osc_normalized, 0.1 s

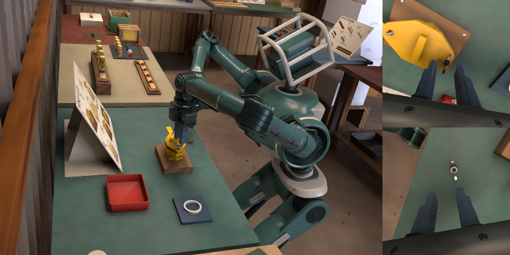R 352 -140 61, -1 0 -100, 73 68 0, 28. L 434 76 133, -1 0 -100, -34 94 0, 26. Base. Camera 688 1219 787, -22 -86 -46, -98 18 12

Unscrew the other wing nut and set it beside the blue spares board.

[0.000, 0.000, 0.000, 0.000, 0.000, 0.000, 0.49, 0.000, -0.001, -0.045, 0.007, 0.012, -0.055, 0.53, 0.000, 0.000, 0.000]
